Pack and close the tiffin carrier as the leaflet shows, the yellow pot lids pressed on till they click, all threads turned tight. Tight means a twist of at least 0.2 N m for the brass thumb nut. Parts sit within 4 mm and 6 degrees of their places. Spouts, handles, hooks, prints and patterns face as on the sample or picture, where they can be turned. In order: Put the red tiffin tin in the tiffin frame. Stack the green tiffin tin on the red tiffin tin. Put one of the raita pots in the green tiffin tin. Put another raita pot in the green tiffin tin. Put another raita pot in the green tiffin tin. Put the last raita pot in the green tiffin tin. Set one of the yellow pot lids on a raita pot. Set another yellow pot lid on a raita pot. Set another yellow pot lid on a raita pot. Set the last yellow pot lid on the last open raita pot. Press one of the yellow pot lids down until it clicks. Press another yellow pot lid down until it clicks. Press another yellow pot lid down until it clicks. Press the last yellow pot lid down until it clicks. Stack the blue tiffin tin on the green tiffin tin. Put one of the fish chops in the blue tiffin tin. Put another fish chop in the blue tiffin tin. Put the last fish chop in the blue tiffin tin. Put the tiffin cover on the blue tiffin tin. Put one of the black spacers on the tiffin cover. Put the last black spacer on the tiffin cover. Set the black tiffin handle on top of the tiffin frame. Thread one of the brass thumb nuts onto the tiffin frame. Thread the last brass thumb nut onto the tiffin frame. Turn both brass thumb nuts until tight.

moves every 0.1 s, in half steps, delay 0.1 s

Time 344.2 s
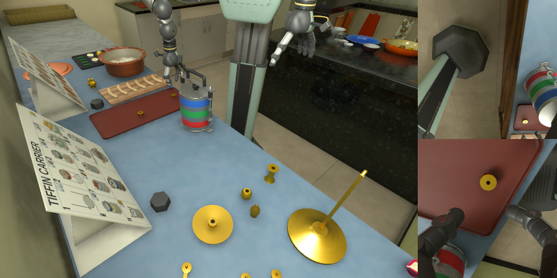C542 R461619498501600500539500592043t500466645i523602630m500527647r477602629e415511543 L573563434500600500417500445126t500585639i523416640m500416640r477416640e642470455

R500526504t500502500i500501499m500500501r500501499
R502514504t500504500m500505501
hold
hold
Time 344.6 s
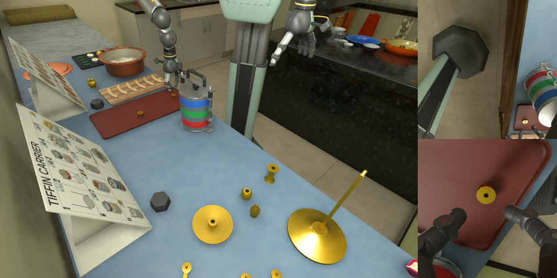C542 R461626499501600499538500592039t500468645i523602629m500525647r477603629e415515543 L573563434500600500417500445126t500585639i523416640m500416640r477416640e642470455

hold
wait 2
R502498499
hold
hold
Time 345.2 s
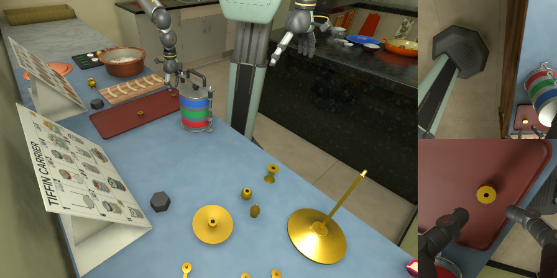C542 R461626499501600499538500592039t500471645i523603629m500527647r477603629e415515543 L573563434500600500417500445126t500585639i523416640m500416640r477416640e642470455

hold
R499512503e502514499
R497528504501498502500e501528497
R497540504e505536493
R499546503e506532490
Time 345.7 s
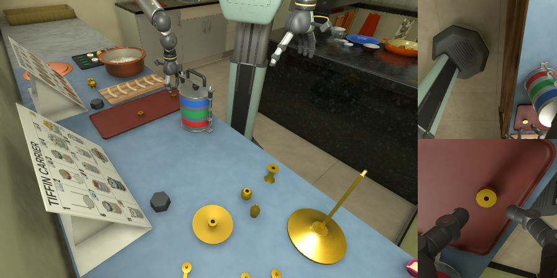C542 R460629499500600500538500593039t500471645i523603629m500527647r477603629e415518543 L574563434500600500417500445126t500585639i523416640m500416640r477416640e642470455

R499538503e506522490
R499524503498500501500
R501510502
hold
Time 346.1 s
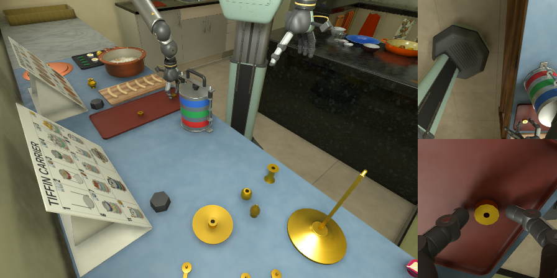C542 R460638499500600500537500593039t500471645i523603629m500527647r477603629e416523541 L573563434500600500417500445126t500585639i523416640m500416640r477416640e642470455

hold
hold
Rt500501500m500499500
Rt500505500m500495500
Rt500508500m500492500
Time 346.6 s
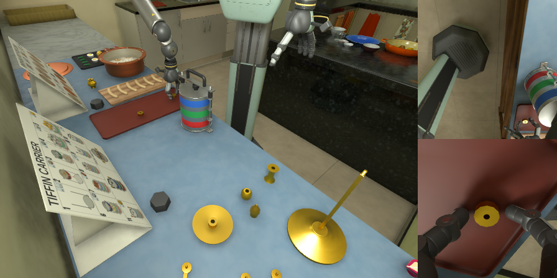C542 R460638499500600500537501593038t500471645i523603629m500527646r477603629e416523541 L573563434500600500417500445126t500585639i523416640m500416640r477416640e642470455

Rt500511500m500489500
Rt500501500m500498500
Rt500506498i500497503m500490497r500497503
Rt500511496i500494505m500483493r500494505
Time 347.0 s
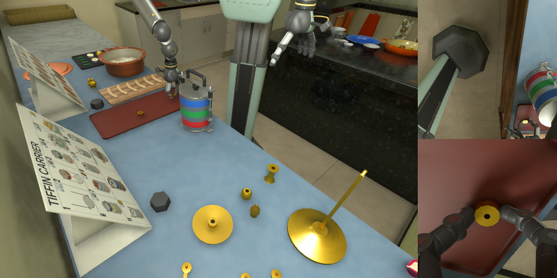C542 R460638499500600499537501593025t500478645i523603629m500520647r477603629e416523541 L574563434500600500417500445126t500585639i523416640m500416640r477416640e642470455

Rt500516494m500477490
Ri500494505m500479491r500494505
R501490502t500515494i500494505m500478491r500494505
R501480502t500515495i500493505r500494505
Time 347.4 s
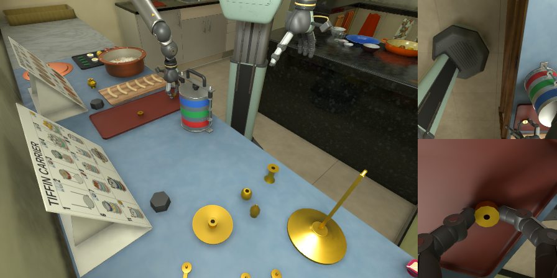C542 R460638499500600499537501593020t500479644i523597634m500518646r477597634e416523541 L573563434500600500417500445126t500585639i523416640m500416640r477416640e642470455

R503462501r500493505
R504444498500498500500i500495503
R507424492500496500500i500494504
R514406484500492500500i500493504r500497502
